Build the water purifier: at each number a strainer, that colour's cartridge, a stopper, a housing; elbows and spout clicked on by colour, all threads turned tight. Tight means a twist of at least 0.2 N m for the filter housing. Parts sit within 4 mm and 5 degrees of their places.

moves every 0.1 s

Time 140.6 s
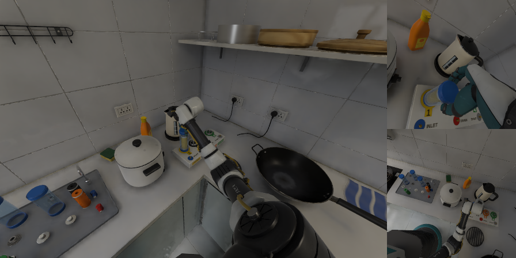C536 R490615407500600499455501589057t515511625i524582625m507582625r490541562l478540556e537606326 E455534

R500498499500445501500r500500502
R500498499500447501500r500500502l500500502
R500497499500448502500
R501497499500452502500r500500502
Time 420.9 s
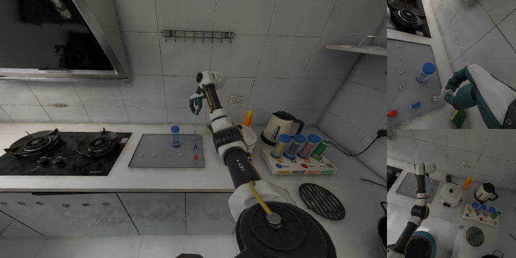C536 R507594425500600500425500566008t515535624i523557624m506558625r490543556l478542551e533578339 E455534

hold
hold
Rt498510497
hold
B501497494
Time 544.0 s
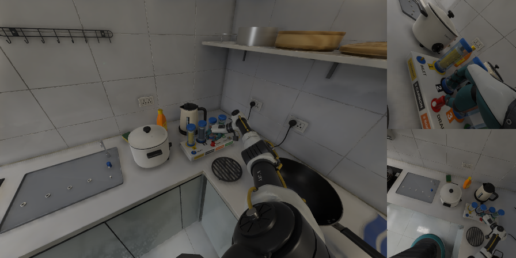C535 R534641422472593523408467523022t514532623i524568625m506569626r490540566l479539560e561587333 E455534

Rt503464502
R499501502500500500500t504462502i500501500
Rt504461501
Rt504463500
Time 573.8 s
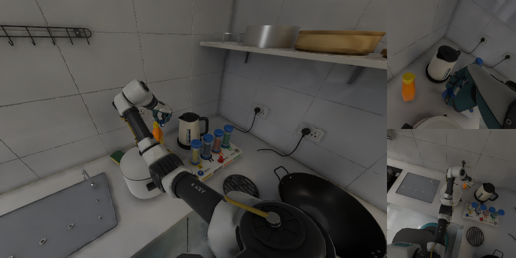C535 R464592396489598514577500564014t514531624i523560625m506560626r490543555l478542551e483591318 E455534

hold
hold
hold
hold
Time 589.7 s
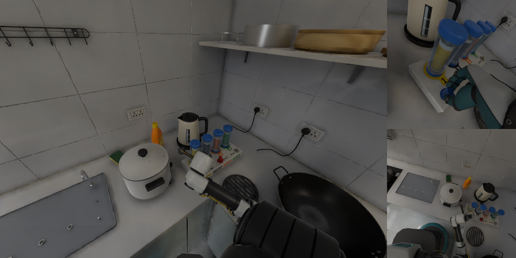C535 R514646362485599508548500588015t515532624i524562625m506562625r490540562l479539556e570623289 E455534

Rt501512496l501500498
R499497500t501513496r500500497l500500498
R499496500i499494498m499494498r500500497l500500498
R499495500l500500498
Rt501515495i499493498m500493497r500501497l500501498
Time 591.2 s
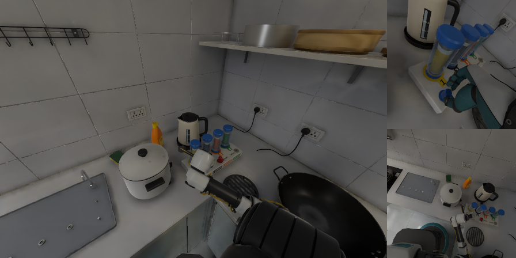C535 R514642363485599508548500588024t515527625i524566625m506566625r490541558l478540552e572620292 E455534

R505485512i500501500r500498503l501499504
R508492518500500500500m500501500r500499506l500499503
R509497520
R506498516l500500502
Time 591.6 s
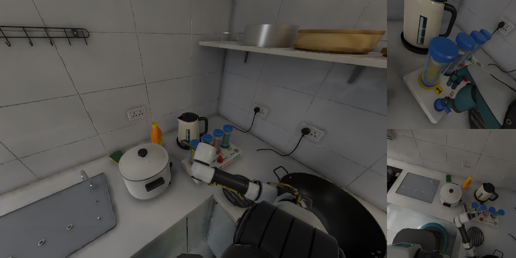C535 R517639369485599508548500588025t515527625i524567625m506567625r491539563l478539556e580607302 E455534

R503498508r500500502
hold
R498499499r500500502l500500502
hold
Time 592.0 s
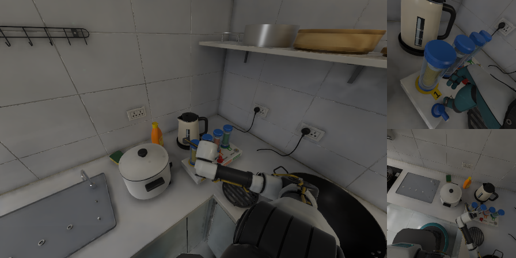C536 R518638371485598508548500588026t515527625i524567625m506567625r491539565l478539557e583602304 E455534

hold
R495496487501501499500t500502500r500501500
R490492474503502498500t500507498i500498499m500497499l501500500
R485488466504504498500t500501500i500501500m500499500l501500501
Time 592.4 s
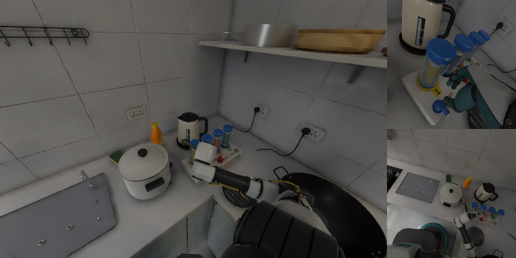C536 R516637366486598510549499587023t515528624i524567625m506567625r491540566l478539559e579610300 E455534

R483486466504504497500t501506499i500498500m500497499r500500499l501500500
R482485467504504497500t501510497i499495499m500496498r500500497l500500498
R480480474503498496500t501514496i499492499m499493498l500500497
R478474483502489496500t499495501i500500501m500501501r499500501l500500501
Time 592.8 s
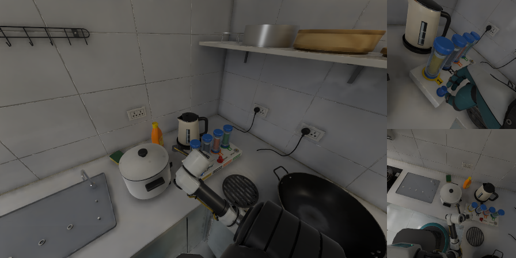C535 R510632355489598515552492585008t516539622i523562624m506562623r491540564l479539557e552632284 E455534

R478468498500480497500m500504502l500500502
R478466511499474498500i501504501l500500502
R480465521498472498500t500495501r500500501
R481466524498472498500
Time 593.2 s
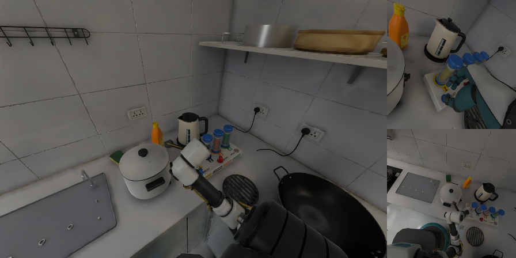C535 R503620358489599511523491597021t515529624i524565626m506565625r490540566l479539559e551628295 E455534

R481466525498473498500
R480466525498473498500
R479465525497473498500
R477463527497472499500
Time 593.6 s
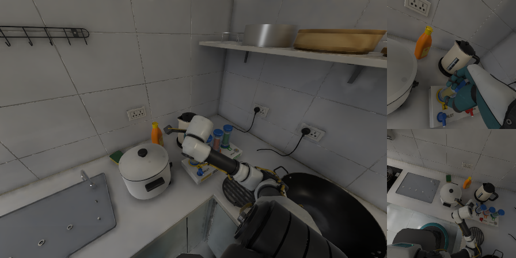C536 R496607367490599505487494599022t515529624i524565625m506566625r490540566l479539559e568604316 E455534

R476461530497471499500
R476461532497471499500
R477463530497472499500
R481469525498476499500
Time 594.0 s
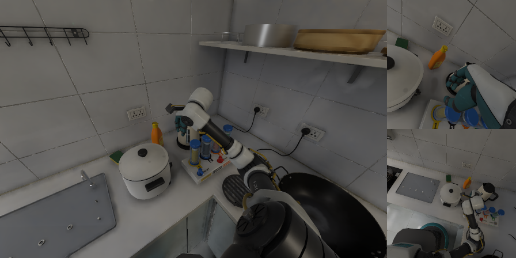C536 R488593379492600496452499588022t515528624i524565625m506566625r490540566l479539559e555598326 E455534

R486477517499482499500
R493487508
R498494501501497500500
R500497499
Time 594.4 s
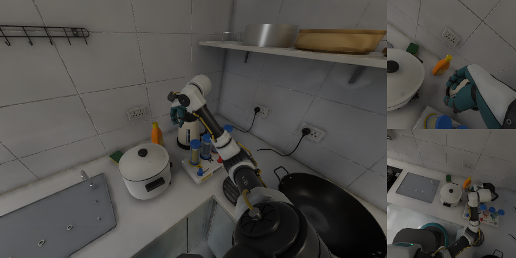C536 R485588383493600494438501579022t515528624i524565625m506566625r490540566l479539559e545597330 E455534

hold
R499498499500500500500
hold
B500503506
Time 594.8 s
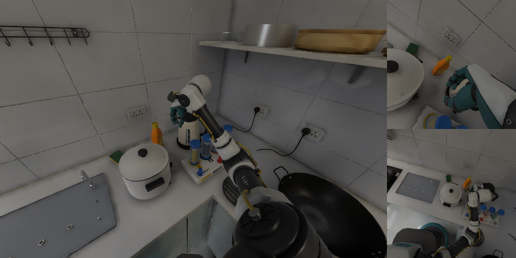C536 R485588384493600494438500578022t515528624i524565625m506566625r490540566l479539559e545597330 E455534

B499510519
B497520537
B495529553
B494535563
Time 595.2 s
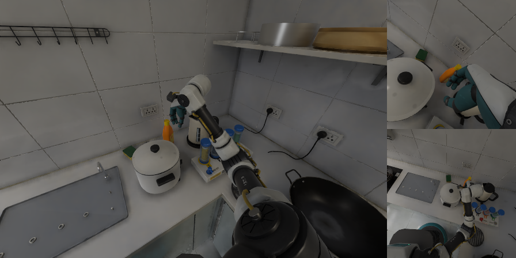C536 R484588383493600494438500578022t515528624i524565625m506566625r490540566l479539559e542597329 E455534

B493537568
B494536568
B494534563
B495528552
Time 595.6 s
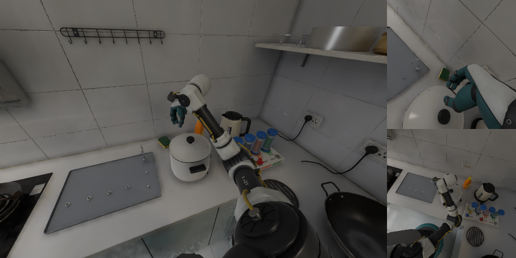C535 R485587384494600494438500578022t515528624i524565625m506566625r490540566l479539559e546597331 E455534

B496520537
B499510521
R502499500
hold
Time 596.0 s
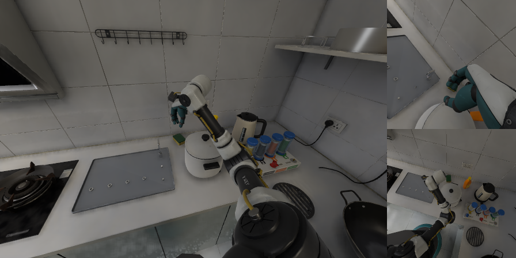C535 R486587384494600494438500578022t515528624i524565625m506566625r490540566l479539559e546597331 E455534

hold
hold
hold
hold
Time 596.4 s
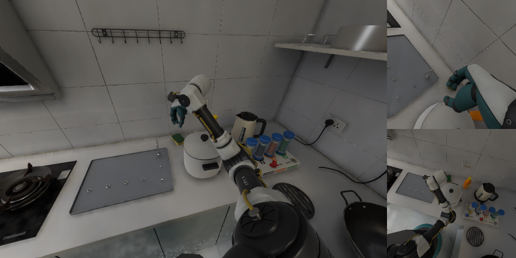C536 R485588383493600494438500578022t515528624i524565625m506566625r490540566l479539559e545597330 E455534

hold
hold
R499499500500499500500
R493504501501494500500
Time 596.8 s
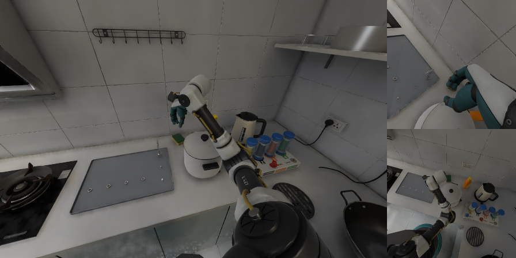C536 R485588384493600494438500578022t515528624i524565625m506566625r490540566l479539559e545597330 E455534

R486510503501487500500
R479518506502479499500
R475523508502474499500
R472526509502472499500
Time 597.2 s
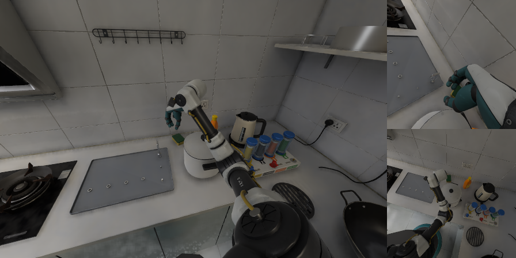C536 R479593386495600495424500565022t515528624i524565625m506566625r490540566l479539559e537600330 E455534

R471525510502471500500
R472525510503471500500
R472525510503471500500
R472525509503472499500
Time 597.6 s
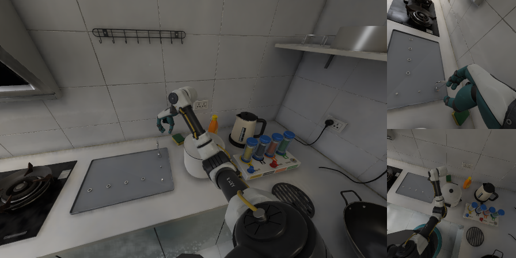C536 R467605390498600496404499527022t515528624i524565625m506566625r490540566l479539559e524600330 E455534

R472525509503471499500
R473525509503472500500
R475523509503474500500
R478519507503478500500
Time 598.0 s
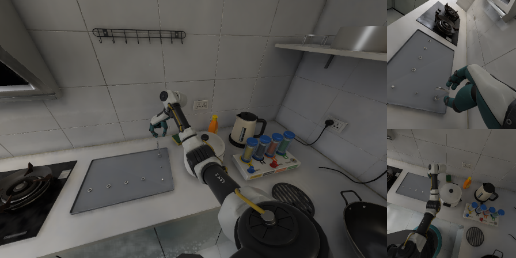C536 R457615395499600498400499491022t515528624i524565625m506566625r490540566l479539559e509592331 E455534

R483515505502482500500
R490509502502488500500
hold
hold
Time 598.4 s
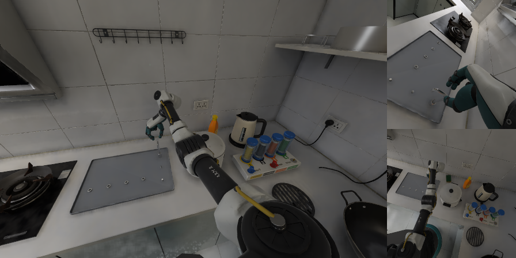C536 R452620396500600500404500473022t515528624i524565625m506566625r490540566l479539559e501582332 E455534

hold
hold
hold
R501498497
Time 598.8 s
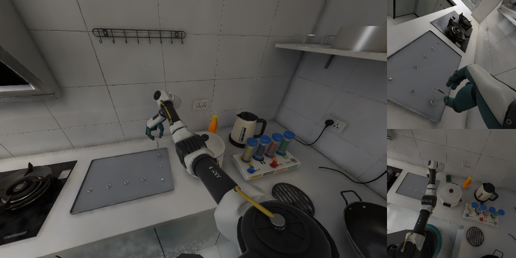C536 R452620396500600500404500473022t515528624i524565625m506566625r490540566l479539559e501583332 E455534

R501498496
R502498496
hold
hold
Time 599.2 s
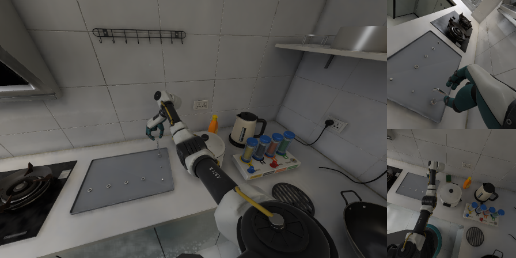C536 R453620396500600500404500473022t515528624i524565625m506566625r490540566l479539559e502584332 E455534

hold
R500504497
R500511497
R500515497
R500514497
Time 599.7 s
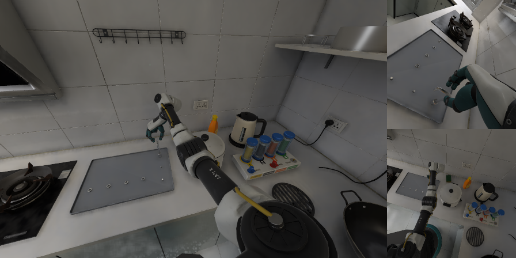C536 R453624396500600500404500473022t515528624i524565625m506566625r490540566l479539559e502585332 E455534

R500508497
hold
R500498498500500500500
hold
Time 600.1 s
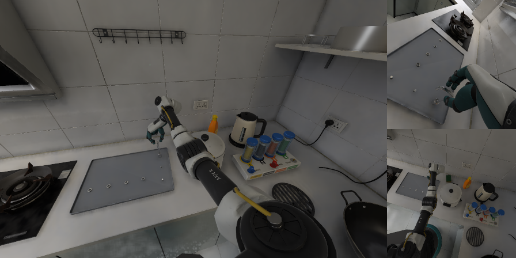C536 R453626395500600500404500473022t515528624i524565625m506566625r490540566l479539559e502586331 E455534

hold
hold
Rt500506500i500495500m500495500
hold
Ri500494500m500495500
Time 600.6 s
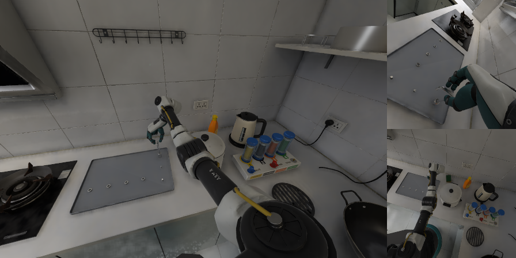C536 R453626395500600500404500473015t515532624i524562626m506562625r490540566l479539559e502586331 E455534

Rt500504500i500494500m500495500
Rt500504500i500494500m500495500
Rt500504500i500494500m500495500
R501498498t500499500m500495500
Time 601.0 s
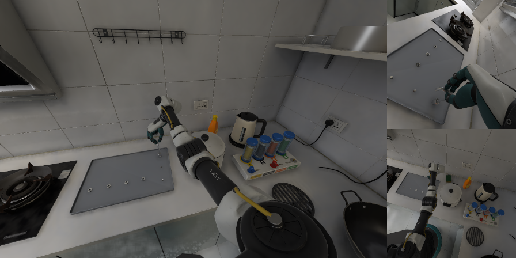C536 R453626395500600500404500473007t515535625i524556626m506557626r490540566l479539559e502586331 E455534

Rt500504499i499498499m500499499
Rt501509497i498497498m500498498r500500498l500500498
Rt502515495i498496498m500497497r500500497l501500497
Ri499495498
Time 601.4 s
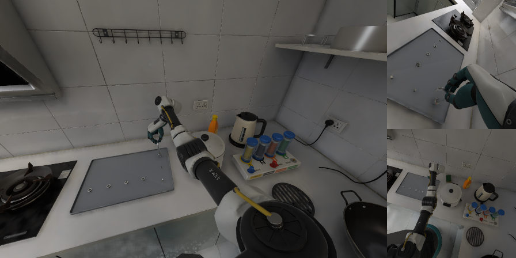C536 R453626396500600500404500473006t515536624i524555626m506557625r490540565l478539558e502586331 E455534

Rt501512496i499493498m499495498r500500497l501501497
R499498498500504500500t501511497m499494498r500500497
R498498498500510500500l500500498
R497498497500518500500r500500497l500500498
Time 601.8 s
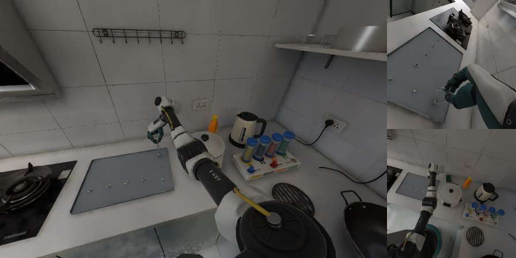C536 R452626396500600500402500479005t514536624i524555626m506557625r490540561l479540555e503588331 E455534

R496498497500525500500
R494498497500529500500t502512496i499494498r500501497l500501498
R494498498500530500500
R493498499501530500500
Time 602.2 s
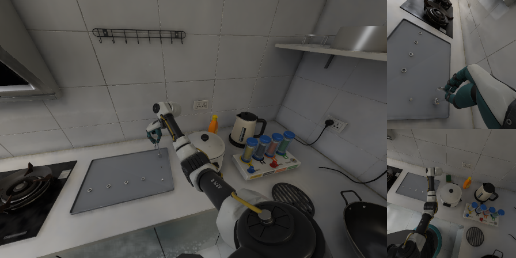C536 R450626395500600500401500514004t515536624i524555626m506556625r490541558l478541553e507600326 E455534

R494498500501530500500r500501498l500501498
R494498501500530500500
R495498501500531500500
R495498502500531500500r499502499
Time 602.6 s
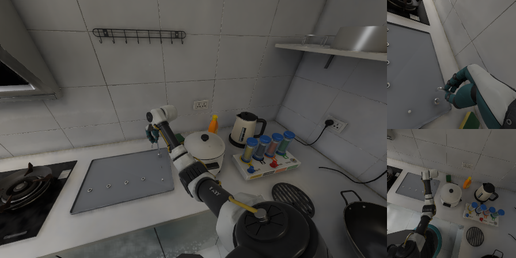C536 R448626396500600500414500551004t515536624i524555626m506557625r490541556l478542551e505606320 E455534

R495498502500530500500
R496498502500526500500
R497498501500521500500
R499498500501514500500
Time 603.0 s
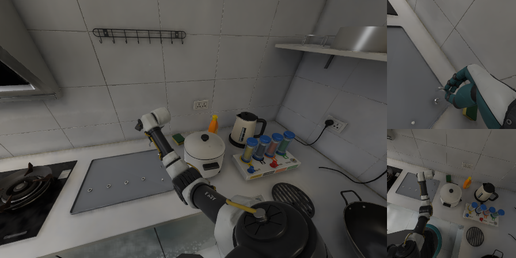C536 R447626397500600500435500576004t515536624i524555626m506557625r490543556l478542551e499608316 E455534

R499498499
hold
R500498499
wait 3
Rt501506498i499497499m500497499
Rt500499500i500499500m500499500
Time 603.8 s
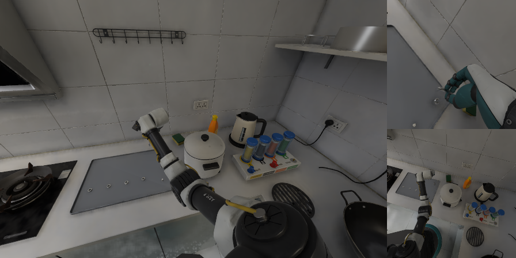C536 R447626398500600500442499581005t515536624i524555626m506557626r490543556l478542551e498609315 E455534

Rt500498500i500502500m500502500
Rt500496500i500504500m500505500
Rt500491500i500513500m500511500r500499502l500499501
Rt500489500i500514500m500511500r501497503l501498505
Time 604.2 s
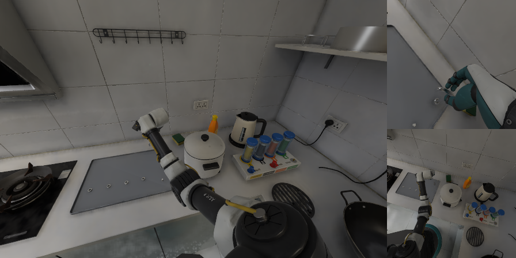C536 R447626398500600500442499581019t515530625i524563626m506564626r490542557l478541551e498609315 E455534

Rt500492500i500510500r500498506l500499504
Rt500497500r500499504l501498504
Rl501499505
Rr500500502
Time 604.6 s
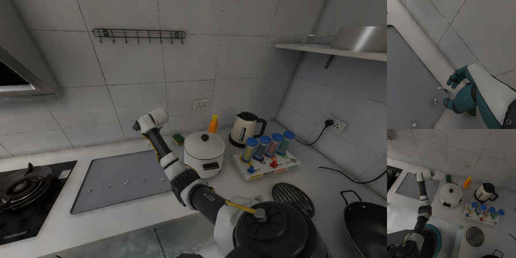C536 R447626398500600500442500581030t515524625i524570626m506569626r490541562l479539557e498609315 E455534

Rr500500502
Rr500500502
Rr500500502
Rr500500502
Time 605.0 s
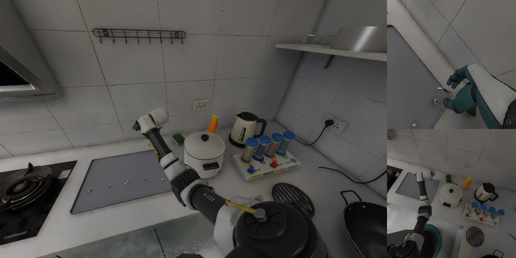C536 R447626398500600500442500581030t515524625i524570626m506569626r490541564l479539559e498609315 E455534

R500495498r500500502
R500491498
R500486499
R500484499
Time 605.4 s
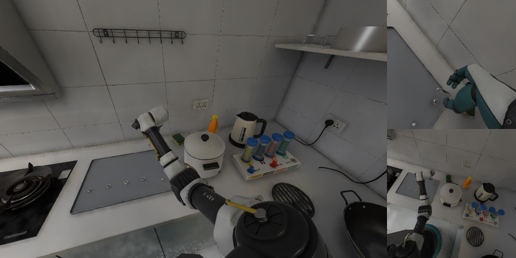C536 R447623398500600500442499581030t515524625i524570626m506569626r490540566l479539559e498608315 E455534

R501482498500502500500
R503479497500504501500
R505481497500510503500
R506488497501519506500
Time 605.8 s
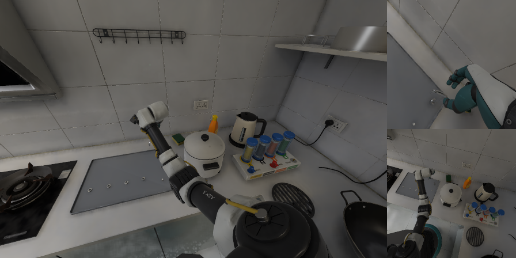C536 R448617397498600500447499585030t515524625i524570626m506569626r490540566l479539559e497606316 E455534

R506497497501526508500
R506501496501529509500
R506502496501529509500
R507503496501529508500
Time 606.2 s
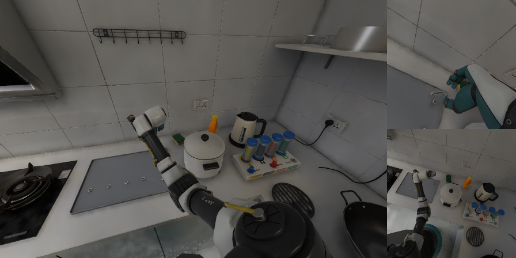C536 R450617397486599505485493599030t515524625i524570626m506569626r490540566l479539559e497611312 E455534

R508505496501530508500
R508505496502530509500
R508505495502529509500
R507505495502529509500
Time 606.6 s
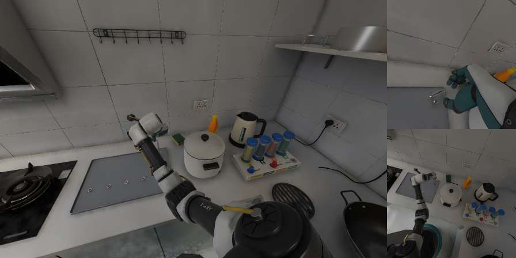C536 R453620396478597514525492597030t515524625i524570626m506569626r490540566l479539559e495614307 E455534

R507506496501529509500
R506507496501530509500
R506508496501530509500
R505509496501529509500
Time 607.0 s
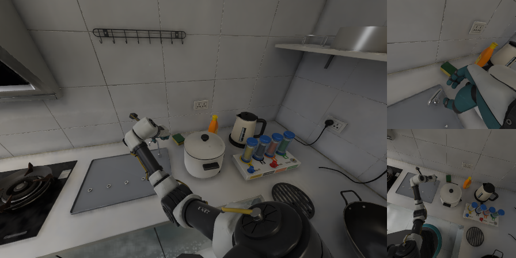C536 R455623395474593525561496579030t515524625i524570626m506569626r490540566l479539559e492615303 E455534

R505516496501526508500
R505528496501519506500
R504542496500512503500
R503552498
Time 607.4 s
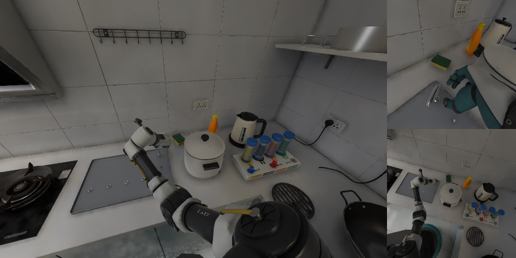C535 R457635395475592531578500563030t515524625i524570626m506569626r490540566l479539559e492617301 E455534

R501551499
R501544499
R500528499
R500512498
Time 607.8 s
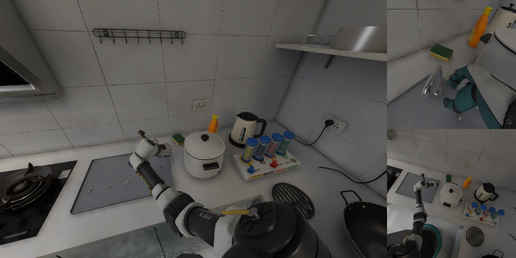C536 R457651395475592531578500563030t515524625i524570626m506569626r490540566l479539559e495620298 E455534

R500502498
hold
R500498499
R500499500
R498504503501497500500
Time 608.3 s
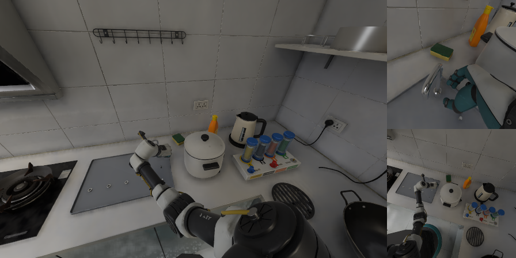C535 R457652395475592531578500563030t515524625i524570626m506569626r490540566l479539559e495620298 E455534

R495510505501495500500
R492514508500494500500
R490513510500495500500
R490509511
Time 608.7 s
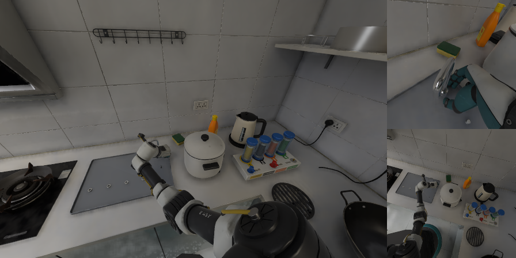C536 R453657399473592530573500568030t515524625i524570626m506569626r490540566l479539559e494619300 E455534

R491506510
R494501506
R498499502
hold
hold
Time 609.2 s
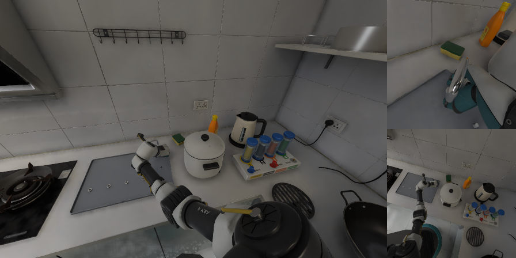C536 R452659401472591530573500569030t515524625i524570626m506569626r490540566l479539559e492616303 E455534

hold
hold
R499498499
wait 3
Rt500506500i499492500m500494500
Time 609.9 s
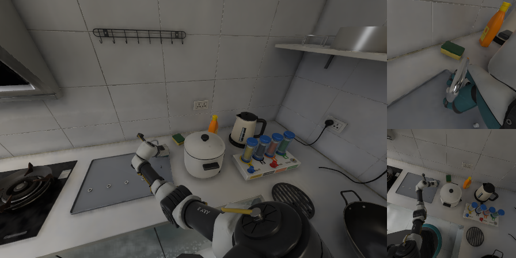C536 R451659401472591530573500569030t515524625i524570626m506569626r490540566l479539559e492615303 E455534

hold
Rt500506500i500492500
Rt500505500i500492499m500494500
Rt500505500i500493500m500494500
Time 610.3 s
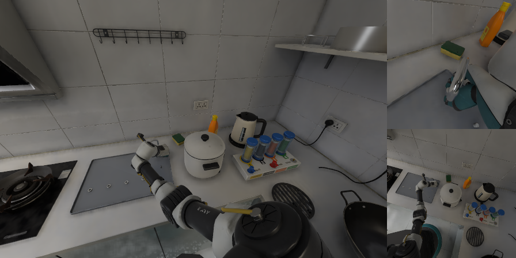C536 R451659401472591530573500569017t515530625i524560626m506563626r490540566l479539559e492615303 E455534

Rt500500499i500494499m500499499
Rt501508497i499497498m500498498
Rt501514496i499495497m500496497r500500497l500501498
Rt502516496m500494498l501500497
